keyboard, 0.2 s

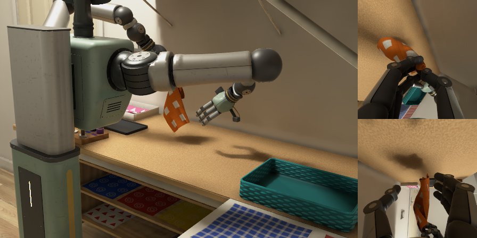R 135 448 1592, -49 68 54, -69 8 -72, 73, tips 0 -46 145, 23 44 146, 0 44 146, -23 44 147. L -17 301 1701, 65 75 16, 73 -67 16, 0, tips 0 6 144, 23 3 144, 0 -12 147, -23 4 144. Base. Camera 1373, 1 28 96, 100 -3 0

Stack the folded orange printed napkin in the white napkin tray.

R> a4 q2 j1 L> e4
